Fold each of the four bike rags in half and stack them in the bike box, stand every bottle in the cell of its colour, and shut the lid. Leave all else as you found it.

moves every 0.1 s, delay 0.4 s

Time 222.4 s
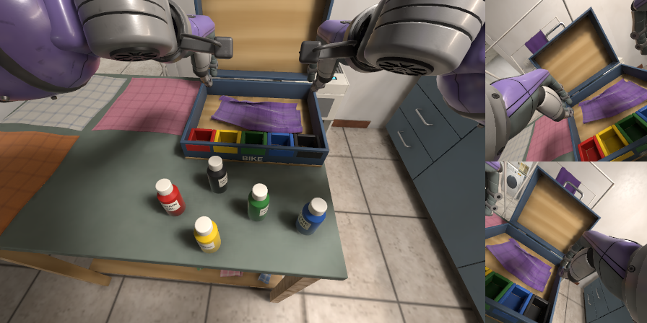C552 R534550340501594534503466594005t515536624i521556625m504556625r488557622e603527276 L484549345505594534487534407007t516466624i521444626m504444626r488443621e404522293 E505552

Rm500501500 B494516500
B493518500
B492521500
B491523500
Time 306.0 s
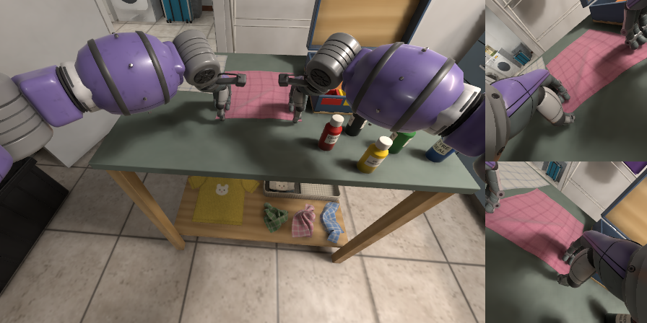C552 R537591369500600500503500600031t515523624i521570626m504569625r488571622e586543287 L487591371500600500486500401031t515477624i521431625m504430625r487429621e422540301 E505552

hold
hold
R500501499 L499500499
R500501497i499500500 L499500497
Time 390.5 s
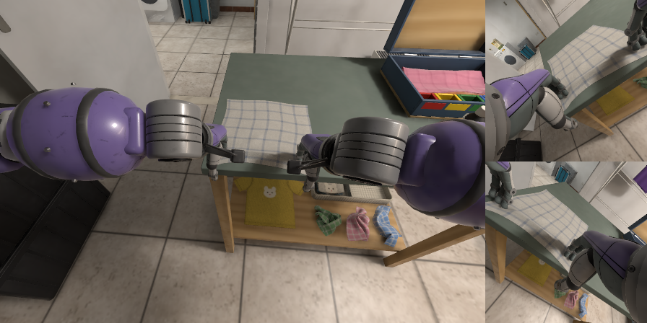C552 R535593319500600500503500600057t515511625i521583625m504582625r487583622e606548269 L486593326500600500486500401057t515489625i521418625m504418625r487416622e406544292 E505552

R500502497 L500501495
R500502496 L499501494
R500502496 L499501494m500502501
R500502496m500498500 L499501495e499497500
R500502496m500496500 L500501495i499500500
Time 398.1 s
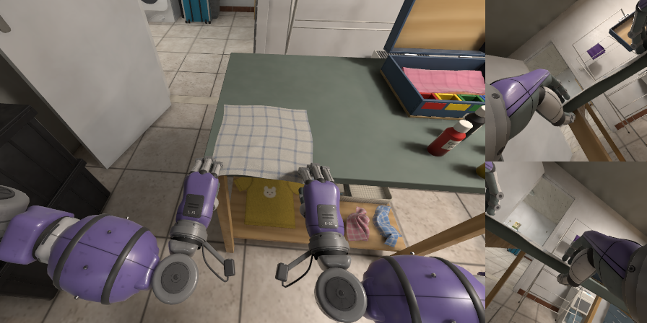C552 R535598316503557582502418557031t514524625i521570625m504570625r487570622e605569251 L485598320512557581492582443031t515477624i521430625m504430626r487429622e407567280 E505552

Rt501506500i500495500m500495500r500495500 Lt500496500i500503500m500506499r500505500
Rm500495500r500495500 Lm500506500r500505500
Rt500505500i500494500m500494500r500495500 Lt500496501i500503501m500505500r500505500
Rt500504500i500493500m500493500r500495500 Lt500496500i500504500m500506499r500505500
Rt500504500i500493499m500493499r500495500 Lt500496500i500505500m500507499r500505500
Rt500504500m500498499r500495500 Lt500495500i500506500m500502499r500506500
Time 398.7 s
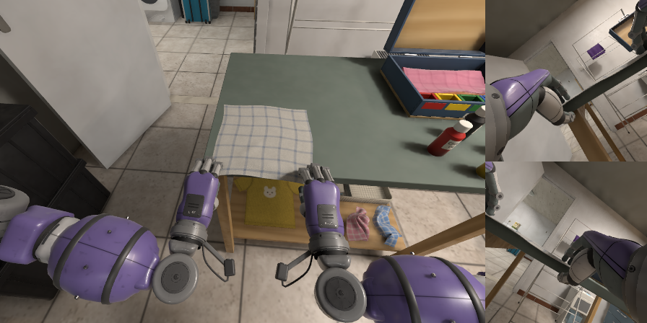C552 R535598316503557582503418557025t515528625i521568626m504568626r487567622e605569252 L485598320512557581492582443027t515474624i521432625m504432626r487433622e407567280 E505552

Rt500505500i500497499r500494500 Lt500496500i500506500r500506500
Rt500505500r500494500 Lt500496500i500507499r500506500
Rt500505500r500499499 Lt500495500i500503499r500501499
Rt500505500
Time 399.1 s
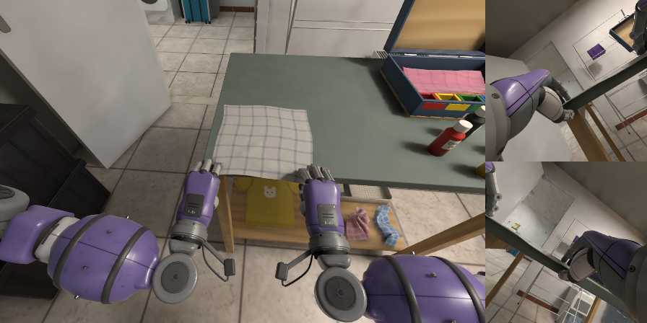C552 R535598316503556583503417556018t515533625i521565626m504566627r487561622e605569252 L485598320512557581492582444021t515470624i521434626m504434626r487439622e407567280 E505552

Rt499505500 Lt500495500
Rt499505500 Lt500495500
Rt500506499 Lt500495500
Lt500495500
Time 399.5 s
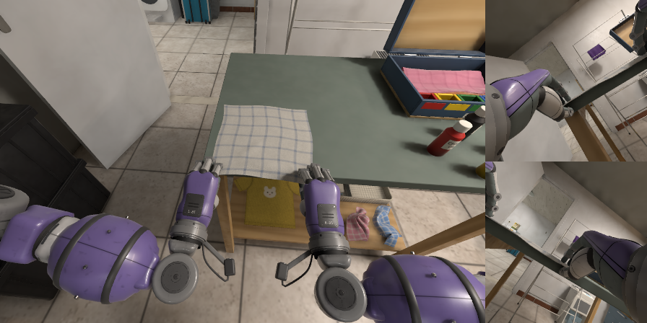C552 R535598316503556583502417556012t516539625i521565626m504566626r487561623e605569252 L485598320512557581492582444015t515464625i521434626m504435625r487440623e407566280 E505552

Rt500503500 Lt499494500
Rt500503498i499493498m501496498
Rt501509495i499490497m501494498r501498499
Rt502513493i499487496m500493497r501497499 Lt501494498i500509498m500505499
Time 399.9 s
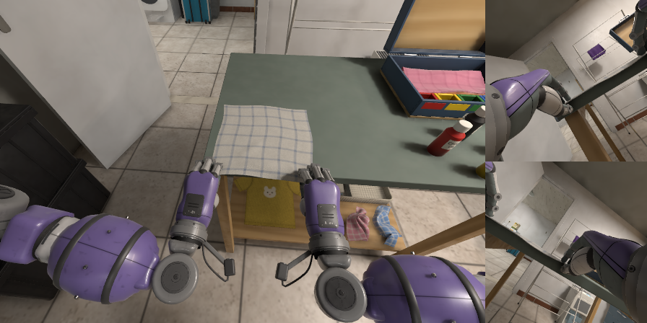C552 R535598316503556582503417556006t515545624i521566626m504566626r487561622e605569252 L485598320512557581492582444009t516459625i521434626m504435625r487439622e407567280 E505552

R500502501t501508496i500490497m500494498r501498499e500498504 L500501502t501493497i500510498r501502499
R500501502t501509496 L501500503
R500500502t501510496i499490497 L501500504t501495498i500509498m501504499
R500499502i499490497m500494498 L501500504t501493498i500509498m501504499
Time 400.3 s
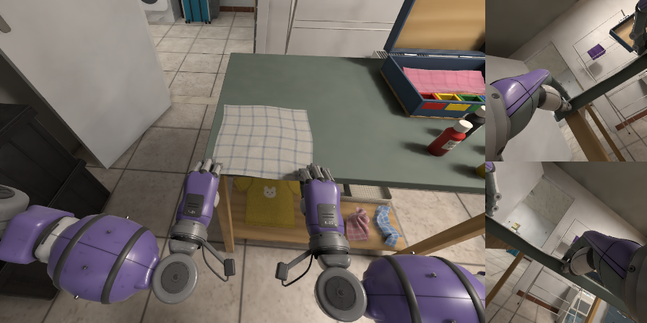C552 R535598316503556583503417556003t515547623i521565626m504566626r487560621e605569252 L485598320512557581492582444004t515454625i521434626m504435625r487439622e407567280 E505552

R500499501t501512495i499489497 L500499502t501495498i500507498m500503499
R500498500t502510496 L500498501
R500497500t501505498i500493498m500497499r500501501 L500497501t500494498
R500497500t501502500i500495499 L500496501m500502500
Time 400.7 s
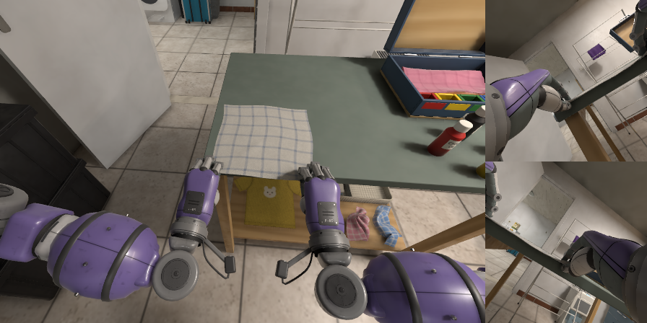C552 R535597317503557582503418557001t515548622i521563625m504565625r488559621e605568253 L485597321512557581492582443000t515452624i521438626m504438625r488441621e407566280 E505552

R500497499t501503499i500495499 L500496501
R500497499t501504499i500494499r500499500 L500496500
R500497500t501506497i500494498 L500496500t501492497i499506498
R500497500t501507497i499493498 L500497500t501491497i499507499m500502500
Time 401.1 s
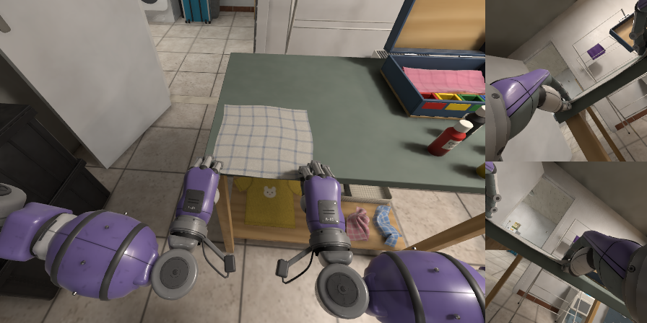C552 R535596317503557582503418557000t515548623i521563625m504563625r488559621e605568253 L485596321512558581492582443000t515453624i521440625m504440624r488441621e407566280 E505552

Rt501508497r500499500 Lt501490496i500508498m500502499
R500499500t501509496i499493497m501497499 Lt501488496i500509498
Rt501510496i500492497r500499499 Lt502486495i500509497m501503499
Rt501511495i500491497m500496499r500498499 Lt502486495i499510497
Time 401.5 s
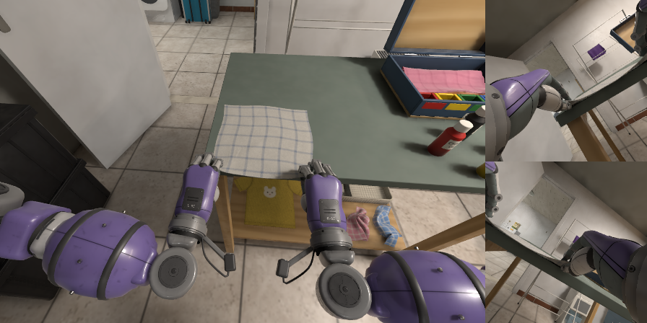C552 R535595316503557582503418557000t515547623i521562625m504563625r488559621e605568253 L485594321512557581492582443000t515452624i521440625m504440625r488441621e406565280 E505552

Rt501512495m500496499 Lt502485494r500501500
Rr499500500 Lt502484493i499511496m500504498
Lt502483493i499512496
R500499500 L500499500r500501500
R500495502499500500500 L500495503499500500500
R501490506498500500500r501499500 L500490506498500500500e500491506
R501485511496500500500 L501485511497500500500r500501500
